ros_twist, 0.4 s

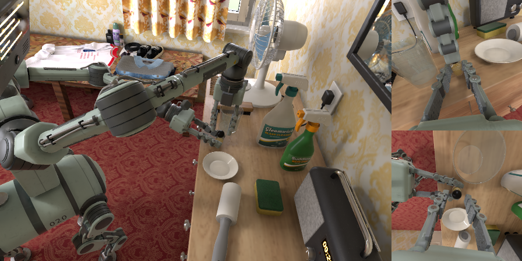R 580 -395 78, -1 0 -100, 57 -82 0, 40. L 575 -389 20, 48 -83 -29, -87 -50 0, 27. Camera 89 -782 609, 52 53 -67, 77 -64 9

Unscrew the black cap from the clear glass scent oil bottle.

right_twist: {linear: {x: 0.000, y: 0.000, z: -0.036}, angular: {x: 0.01, y: -0.02, z: 0.00}}
right_gripper: {position: 0.037}
left_twist: {linear: {x: 0.000, y: 0.000, z: 0.000}, angular: {x: 0.00, y: 0.00, z: 0.00}}
left_gripper: {position: 0.000}
